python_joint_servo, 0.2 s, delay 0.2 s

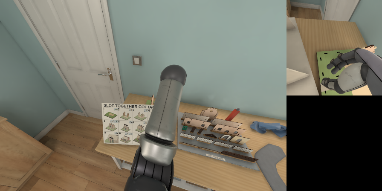R joints 6 126 78 83 43 -55 -74, 102 -590 167, 8 47 -88, 72 -64 -28, 18, tips 13 24 105, 20 55 106, 5 54 105, -9 34 55. Torso joints 830. Base. Head -75 40. Camera 72 -85 713, 20 -74 -64, -96 -27 0
arm.servo_j([0.098, 2.191, 1.362, 1.452, 0.749, -0.953, -1.286])
arm.gripper.move(0.018)
arm.move_thumb(0.013, 0.024, 0.105)
arm.move_index(0.020, 0.055, 0.106)
arm.move_middle(0.005, 0.054, 0.105)
arm.move_ring(-0.009, 0.034, 0.055)
torso.move(0.830)
base.move(0.000, 0.000, 0.000)
head.move(-1.301, 0.698)

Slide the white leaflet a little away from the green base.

arm.servo_j([0.190, 2.149, 1.115, 1.526, 0.914, -1.055, -1.247])
arm.gripper.move(0.019)
arm.move_thumb(0.013, 0.024, 0.104)
arm.move_index(0.020, 0.054, 0.106)
head.move(-1.299, 0.699)
